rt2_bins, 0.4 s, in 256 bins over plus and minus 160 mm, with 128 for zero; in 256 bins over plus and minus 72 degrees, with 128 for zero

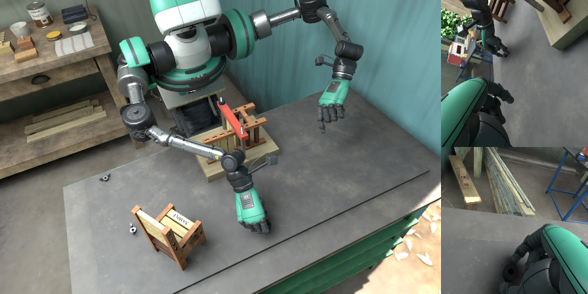R 757 -41 27, 14 33 -93, 92 -39 1, 18, tips 15 23 124, 15 70 125, 7 44 75, -10 40 66, -21 40 59. L 590 294 143, 36 10 -93, -27 96 0, 55, tips 15 0 125, 15 -94 126, 6 -44 74, -10 -41 66, -21 -39 59. Base. Camera 1121 -271 843, -64 21 -74, 40 91 -9

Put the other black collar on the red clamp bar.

0 128 128 128 128 128 128 226 128 130 128 128 125 128 128 128 128 128 128 128 128 128 128 128 128 128 128 128 128 109 128 128 128 128 128 128 128 128 128 128 128 128 128 128 128 128 128 128
